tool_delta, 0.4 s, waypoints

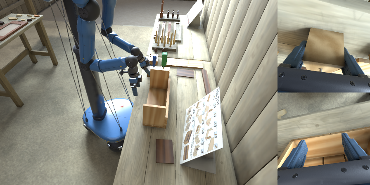R -18 833 891, 12 99 -4, 17 2 98, 80. L 93 952 1255, 56 82 -8, 13 0 99, 75. Base. Camera 993, 0 69 72, 100 1 0

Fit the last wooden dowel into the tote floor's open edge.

R500500500 L499475498500500501490 B500500500
